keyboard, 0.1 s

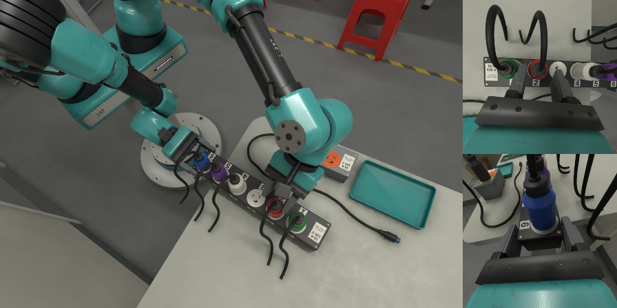R -176 625 275, 79 25 -56, -58 0 -82, 70. L 21 547 145, -41 78 -46, -75 0 67, 44. Camera 671, -14 90 42, 99 15 0

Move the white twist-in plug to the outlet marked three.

R> x14 L> a10 r4 w13 z3
